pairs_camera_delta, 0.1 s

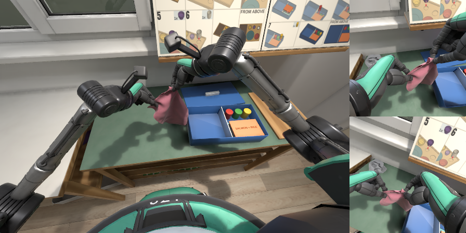R -1 -100 437, -38 58 73, -14 -81 57, 0, tips 15 42 122, 19 54 124, 6 45 63, -10 43 56, -22 42 51. L -75 -50 470, 53 38 76, 28 76 -58, 0, tips 16 -41 126, 18 -54 127, 6 -45 63, -11 -43 55, -22 -42 50. Base. Head -8 49. Camera 568, 1 -59 -81

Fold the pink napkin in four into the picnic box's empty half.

R: position x=+6 y=-15 z=-26 rotation rx=+0.0 ry=-0.8 rz=+0.6 thumb thumb_x=+2 thumb_y=+14 thumb_z=-6 index index_x=+1 index_y=-15 index_z=-7 middle middle_x=+0 middle_y=+0 middle_z=+0 ring ring_x=+0 ring_y=+0 ring_z=+0 little little_x=+0 little_y=+0 little_z=+0 | L: position x=-7 y=-29 z=-39 rotation rx=-0.1 ry=-1.2 rz=+5.2 thumb thumb_x=+1 thumb_y=-24 thumb_z=-9 index index_x=+2 index_y=+24 index_z=-10 middle middle_x=+0 middle_y=+0 middle_z=+0 ring ring_x=+0 ring_y=+0 ring_z=+0 little little_x=+1 little_y=+1 little_z=+1 | head pan=-0.1 tilt=-0.2
